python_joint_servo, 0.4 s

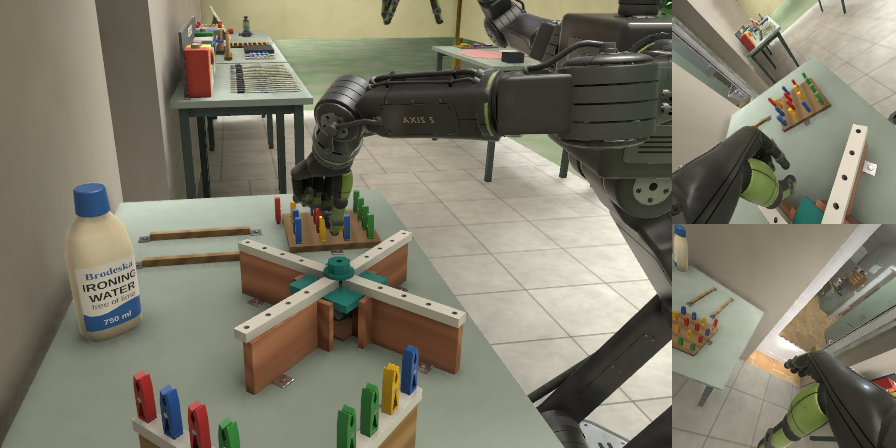R joints 105 81 -52 114 -86 107 -148, 352 -382 383, 0 0 -100, 100 0 0, 96, tips 15 -12 123, 21 106 124, 4 106 125, -13 107 122, -28 104 102. L joints 97 53 -104 86 121 -55 -47, 526 218 121, 0 1 -100, -34 94 1, 2, tips 16 -34 123, 16 -59 124, 6 -43 73, -10 -40 65, -22 -39 59. Torso joints 424. Base. Camera 506 1062 464, 1 -93 -38, -100 -2 0
right.servo_j([1.840, 1.409, -0.903, 1.982, -1.503, 1.867, -2.578])
right.gripper.move(0.096)
right.move_thumb(0.015, -0.012, 0.123)
right.move_index(0.021, 0.106, 0.124)
right.move_middle(0.004, 0.106, 0.125)
right.move_ring(-0.013, 0.107, 0.122)
right.move_little(-0.028, 0.104, 0.102)
left.servo_j([1.700, 0.919, -1.810, 1.502, 2.115, -0.955, -0.826])
left.gripper.move(0.002)
left.move_thumb(0.016, -0.034, 0.123)
left.move_index(0.016, -0.059, 0.124)
left.move_middle(0.006, -0.043, 0.073)
left.move_ring(-0.010, -0.040, 0.065)
left.move_little(-0.022, -0.039, 0.059)
torso.move(0.424)
base.move(0.000, 0.000, 0.000)

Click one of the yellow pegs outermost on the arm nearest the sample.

right.servo_j([1.836, 1.414, -0.905, 1.987, -1.504, 1.860, -2.578])
left.servo_j([1.864, 0.833, -2.057, 1.734, 1.642, -0.640, 0.132])
left.gripper.move(0.010)
left.move_thumb(0.015, -0.029, 0.124)
left.move_index(0.015, -0.065, 0.125)
left.move_middle(0.006, -0.044, 0.074)
left.move_ring(-0.010, -0.040, 0.066)
left.move_little(-0.021, -0.039, 0.060)
torso.move(0.426)
